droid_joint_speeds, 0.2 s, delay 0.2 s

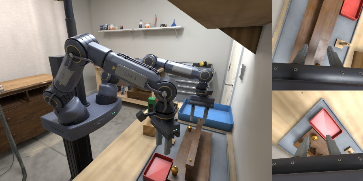R joints -9 49 -7 66 -16 67 -41, 600 -182 172, 0 0 -100, -80 61 0, 42. L joints -4 70 -4 30 6 80 106, 688 102 155, 0 -39 -92, -97 -23 10, 48. Torso joints 581. Base. Camera 722 -597 542, -46 82 -33, 88 48 -1

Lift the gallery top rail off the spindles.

[-0.17, 0.03, -0.33, -0.01, 0.27, -0.01, 1.43, 0.61, 0.02, 0.14, 0.10, -0.23, 0.03, 0.09, -0.39, 0.56, 0.000, 0.000, 0.000, 0.00]
